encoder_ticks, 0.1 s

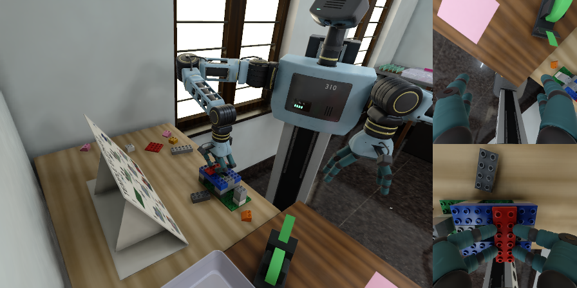R joints 92 73 -108 131 -100 78 -6, 357 -253 68, 0 -1 -100, -42 -91 1, 20, tips 19 -18 108, 19 18 108, -19 18 108, -19 -18 108. L joints 100 45 -82 108 -78 102 -14, 431 150 252, -1 0 -100, 19 -98 0, 112, tips 19 66 131, 19 -66 131, -19 -66 131, -19 66 131. Torso joints 615. Base. Camera 1022 13 624, -78 -33 -53, -43 90 8
3096,2876,822,3534,910,2936,1976,20,19,-18,108,19,18,108,-19,18,108,-19,-18,108,3187,2555,1114,3279,1160,3209,1893,112,19,66,131,19,-66,131,-19,-66,131,-19,66,131,615,0,0,2048

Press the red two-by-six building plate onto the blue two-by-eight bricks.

3094,2872,821,3534,905,2937,1990,5,19,-16,107,19,15,106,-19,14,105,-19,-16,107,3187,2555,1114,3279,1160,3209,1893,112,19,66,131,19,-66,131,-19,-66,131,-19,66,131,615,0,0,2048
